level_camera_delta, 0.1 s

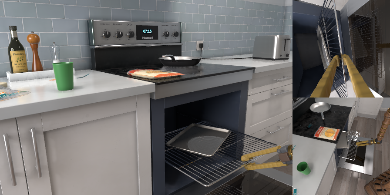R 473 574 992, -49 54 68, 32 84 -44, 15. Camera 575, -1 24 97, 100 3 0

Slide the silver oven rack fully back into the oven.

R478499529499500499485
